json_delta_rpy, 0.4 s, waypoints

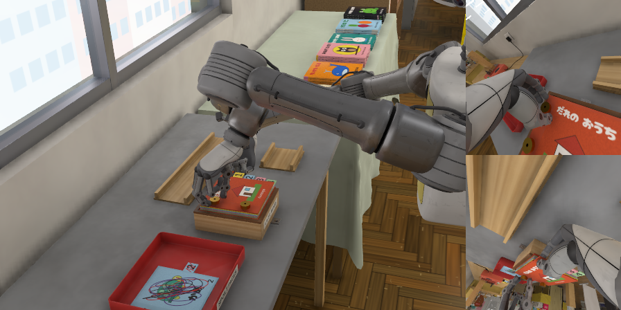R 624 -137 68, -1 100 2, -14 2 -99, 0, tips 18 44 132, 19 57 133, 7 48 68, -11 46 60. L 606 15 89, 0 -1 -100, -62 -79 1, 32, tips 15 -26 134, 26 -75 135, 7 -75 135, -11 -43 71. Base. Camera 139 1069 816, 32 -82 -47, -94 -34 -5

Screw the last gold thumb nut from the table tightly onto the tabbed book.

{"right": {"position": {"x": 0.0, "y": 0.2, "z": 0.2}, "thumb": {"thumb_x": 9.0, "thumb_y": 31.0, "thumb_z": -17.0}, "index": {"index_x": 4.5, "index_y": -25.0, "index_z": -14.0}, "middle": {"middle_x": -0.1, "middle_y": -0.5, "middle_z": 0.3}, "ring": {"ring_x": 0.0, "ring_y": -0.8, "ring_z": 0.6}}, "left": {"position": {"x": -0.2, "y": 0.9, "z": -0.2}, "rotation": {"roll": 0.7, "pitch": 0.0, "yaw": 57.4}, "thumb": {"thumb_x": 0.3, "thumb_y": -0.1, "thumb_z": 0.0}, "index": {"index_x": 0.0, "index_y": -0.1, "index_z": 0.0}, "middle": {"middle_x": 0.0, "middle_y": 0.3, "middle_z": 0.0}, "ring": {"ring_x": 0.2, "ring_y": 0.0, "ring_z": -0.7}}}
